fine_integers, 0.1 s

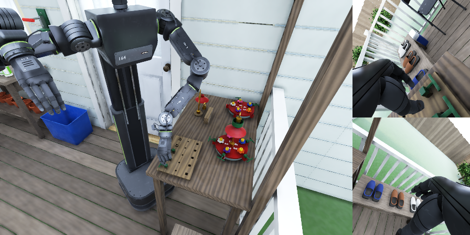R 402 -381 505, 0 0 -100, 99 17 0, 81, tips 13 -10 103, 18 89 104, 3 90 105, -11 90 102, -24 88 86. L 450 -67 62, 22 14 -97, -56 83 -1, 17, tips 13 -18 105, 13 -60 106, 5 -36 62, -9 -34 56, -18 -33 50. Base. Camera 930 -370 774, -62 47 -62, 61 79 0
40205,-38118,50509,-20194,-24017,41,8060,1256,-1044,10326,1775,8905,10425,331,8966,10526,-1055,8996,10216,-2367,8787,8574,45019,-6669,6237,-8479,27569,1036,1729,1259,-1836,10500,1280,-6002,10564,541,-3647,6238,-868,-3406,5551,-1812,-3289,5016,0,0,0

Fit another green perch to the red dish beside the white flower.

40200,-38096,50487,-20195,-24019,43,8060,1252,-1034,10329,1776,8898,10428,330,8961,10529,-1056,8989,10218,-2367,8783,8577,45202,-7643,6164,-8070,27631,587,1759,1253,-1796,10496,1269,-5984,10559,538,-3654,6255,-872,-3369,5467,-1786,-3291,5029,0,6,1
